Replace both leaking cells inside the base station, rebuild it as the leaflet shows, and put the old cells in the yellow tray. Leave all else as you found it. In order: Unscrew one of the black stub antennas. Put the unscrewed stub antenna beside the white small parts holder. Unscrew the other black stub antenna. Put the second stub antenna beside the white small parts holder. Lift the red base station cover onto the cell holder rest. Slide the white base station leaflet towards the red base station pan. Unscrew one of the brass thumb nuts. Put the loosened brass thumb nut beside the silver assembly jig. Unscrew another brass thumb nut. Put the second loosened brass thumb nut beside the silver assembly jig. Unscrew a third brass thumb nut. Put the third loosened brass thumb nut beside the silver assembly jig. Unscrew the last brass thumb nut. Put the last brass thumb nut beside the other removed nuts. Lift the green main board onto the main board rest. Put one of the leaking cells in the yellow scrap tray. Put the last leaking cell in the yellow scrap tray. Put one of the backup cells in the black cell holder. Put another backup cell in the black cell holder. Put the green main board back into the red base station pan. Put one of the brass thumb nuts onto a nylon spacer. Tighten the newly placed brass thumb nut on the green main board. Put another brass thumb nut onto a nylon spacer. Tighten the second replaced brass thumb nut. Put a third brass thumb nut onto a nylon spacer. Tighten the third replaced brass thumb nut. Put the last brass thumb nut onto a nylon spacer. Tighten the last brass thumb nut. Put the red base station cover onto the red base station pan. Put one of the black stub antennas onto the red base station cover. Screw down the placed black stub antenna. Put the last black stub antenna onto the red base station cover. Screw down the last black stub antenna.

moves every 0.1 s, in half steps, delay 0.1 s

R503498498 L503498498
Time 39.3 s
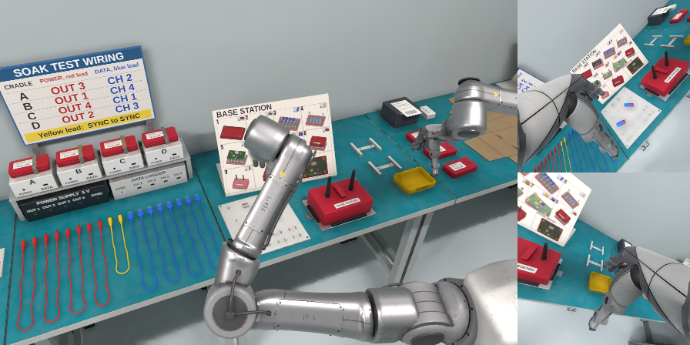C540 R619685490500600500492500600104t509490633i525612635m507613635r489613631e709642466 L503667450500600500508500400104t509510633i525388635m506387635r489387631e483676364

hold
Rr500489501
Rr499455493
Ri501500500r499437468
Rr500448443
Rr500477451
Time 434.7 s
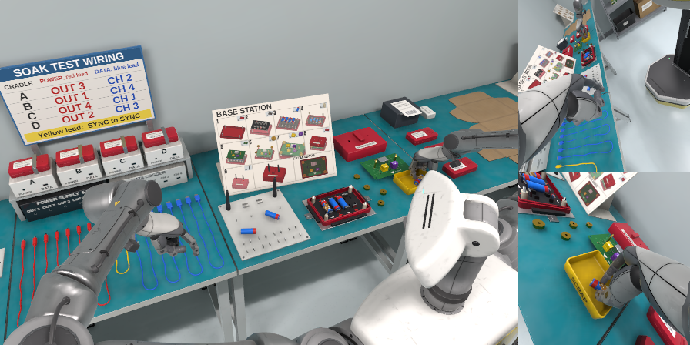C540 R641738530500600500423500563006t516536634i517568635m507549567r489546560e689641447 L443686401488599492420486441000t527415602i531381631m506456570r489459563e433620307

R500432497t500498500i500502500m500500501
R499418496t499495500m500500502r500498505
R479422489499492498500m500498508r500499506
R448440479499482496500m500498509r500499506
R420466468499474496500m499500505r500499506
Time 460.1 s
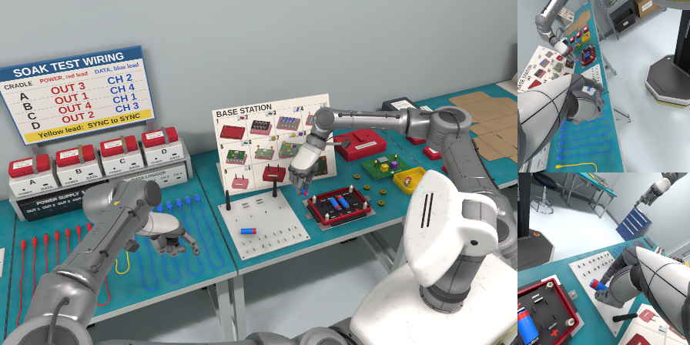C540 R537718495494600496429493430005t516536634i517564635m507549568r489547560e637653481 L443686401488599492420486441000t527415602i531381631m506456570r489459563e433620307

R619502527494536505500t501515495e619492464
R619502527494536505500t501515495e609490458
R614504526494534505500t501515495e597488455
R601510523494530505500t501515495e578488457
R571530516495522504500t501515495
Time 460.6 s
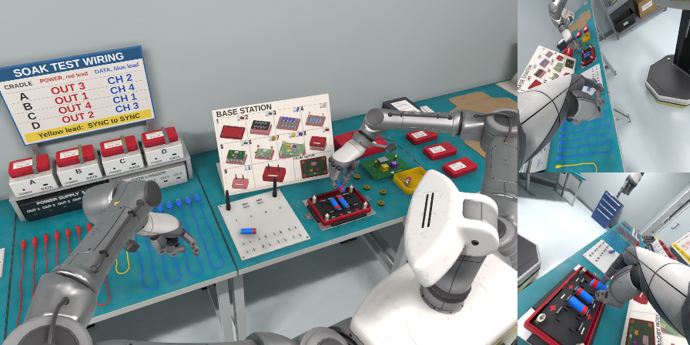C540 R567719502487599495411486457005t516536634i517565635m507549568r489547560e665650469 L443686401488599492420486441000t527415602i531381631m506456570r489459563e433620307

R539548508498512501500t501515495
R515550503500504500500t501515495
R504538499t501515495
R500520497t501515496
Rt501515496
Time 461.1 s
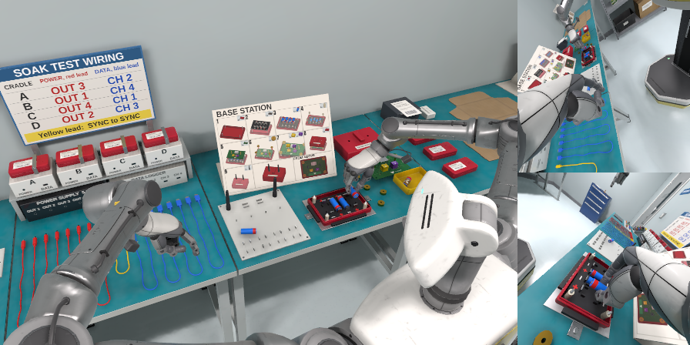C540 R574729503485599494408484464005t516536634i517565635m507549568r489547560e668653468 L443686401488599492420486441000t527415602i531381631m506456570r489459563e433620307

Rt501515495
Rt501515495
Rt501515495
Rt501515495
Rt501515495
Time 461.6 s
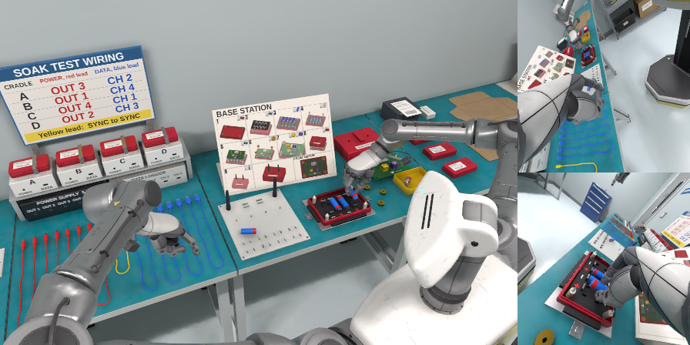C540 R574730503486599494408484464005t516536634i517565635m507549568r489547560e668653468 L443686401488599492420486441000t527415602i531381631m506456570r489459563e433620307

Rt501515495
Rt501515495
Rt501515495
Rt501515495
Rt501515495
R500498497t501515496
Rt501515496
Rt501515495
Rt501515495
R500504497500502500500t501515495
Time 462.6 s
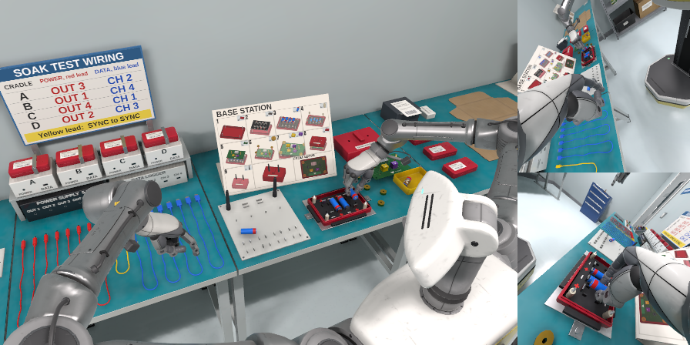C540 R574730503486599494408484464005t516536634i517565635m507549568r489547560e668653468 L443686401488599492420486441000t527415602i531381631m506456570r489459563e433620307

R500518497500504500500t501515495
R500524497500504500500t501515495
R500522497t501515495
R500516497501502502500t501515495
R500512497t501515495
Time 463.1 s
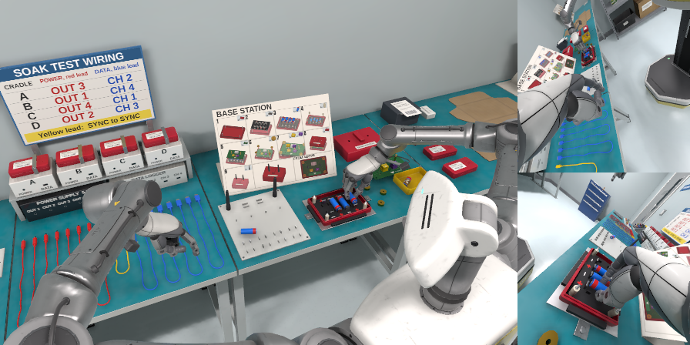C540 R574735503485599494407484466005t516536634i517565635m507549568r489547560e667656468 L443686401488599492420486441000t527415602i531381631m506456570r489459563e433620307

R502510499t501515495
R502512499t501515495
R502510499t501515496
R500506497t500515496
Rt500514496
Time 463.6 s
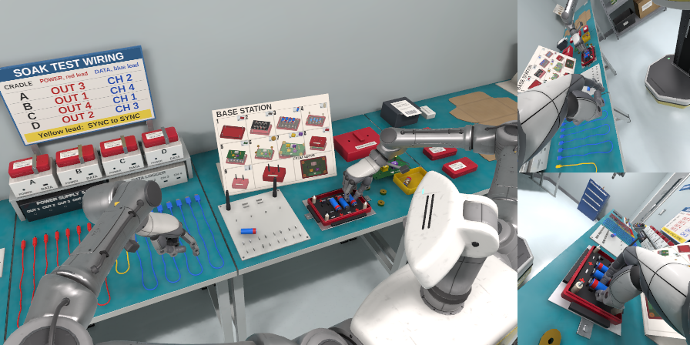C540 R574737503485599495407484467004t516536634i517565635m507549568r489547560e667657469 L443686401488599492420486441000t527415602i531381631m506456570r489459563e433620307

Rt500514495
Rt500514495
Rt500507498i501493498
R500502497t500500501i500500501
R502502499t500499500i500501500
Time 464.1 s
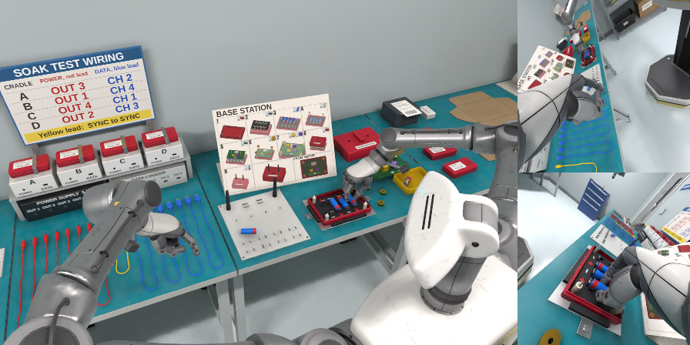C540 R574737503485599495407484467005t516536634i517565636m507549568r489547560e667657469 L443686401488599492420486441000t527415602i531381631m506456570r489459563e433620307

R502502499t500499500
R504498499t500499500i500501499
R503488498t500498500i500502500
R500472497501500494500t499495500i499505500e494480502
R496454498506500485500e488464504
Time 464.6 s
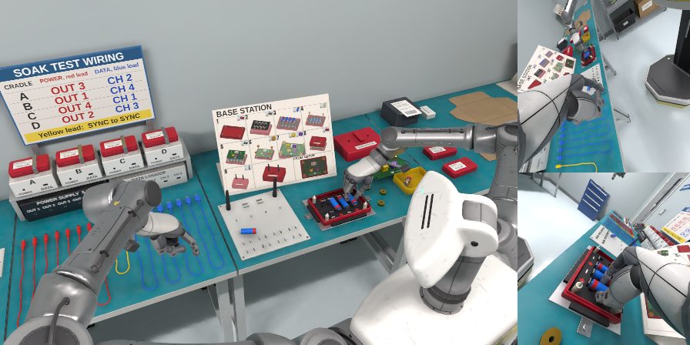C540 R575734503486599495407485466009t516533634i517568636m507548568r489547560e668655468 L443686401488599492420486441000t527415602i531381631m506456570r489459563e433620307

R495448496508500481500m500500502r500498504e484458505
R494452495508500481500m500499508r500499505e485466504
R495466496506500485500m500499505r500499506e488482504
Rm500499508r500499506
Ri500499500m500500506
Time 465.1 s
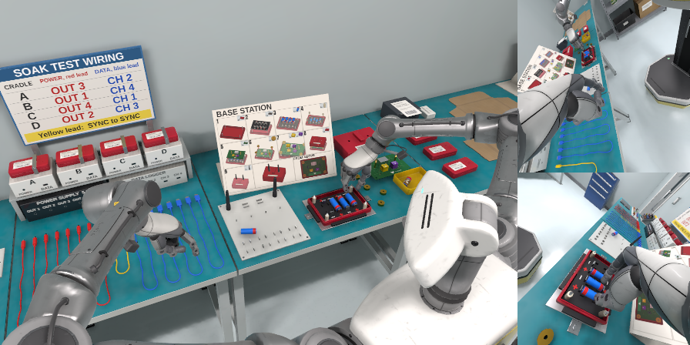C540 R574725503500600500406500466013t515530634i516572636m507547575r489545567e666647468 L443686401488599492420486441000t527415602i531381631m506456570r489459563e433620307

Rr500498504
Rr500499502
hold
hold
R500496497m500500501
hold
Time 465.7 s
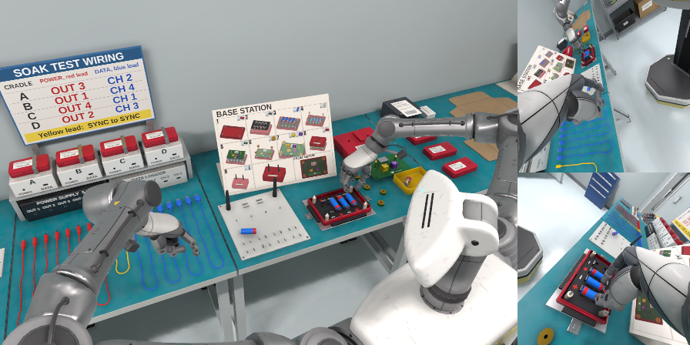C540 R574725503500600500406500466013t515530634i516571636m507547580r489543571e666647468 L443686401488599492420486441000t527415602i531381631m506456570r489459563e433620307

R502496499
R502492499
R498472497500502500500
R487454493500508500500
R455458481500528500500
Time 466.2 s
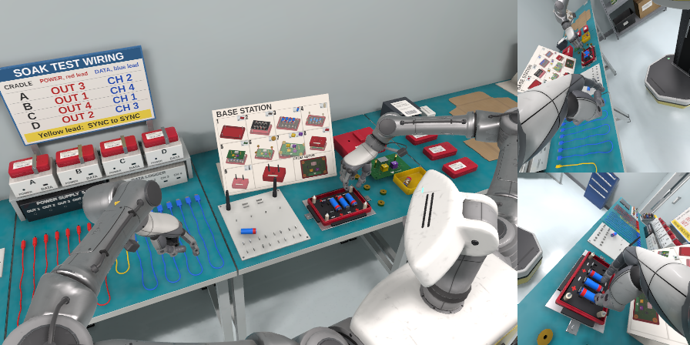C540 R573720503500600500405500468013t515530634i516571636m507547580r489543571e666645468 L443686401488599492420486441000t527415602i531381631m506456570r489459563e433620307

R424474470500550500500
R407488461500560500500
R403494459500560500500
R400498456501560502500
R399498454502564503500
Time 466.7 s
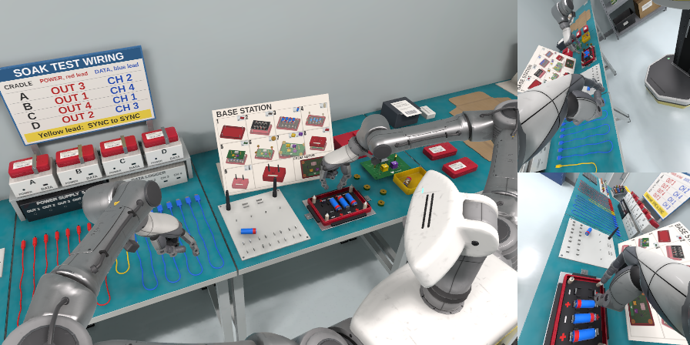C540 R550717494502600499401502517013t515530634i516571636m507547580r489543571e658644472 L443686401488599492420486441000t527415602i531381631m506456570r489459563e433620307

R395500452502566503500
R392500455502568503500
R387498456502570503500
R387498456502572503500e342536531
R389498455503570500500e327522518
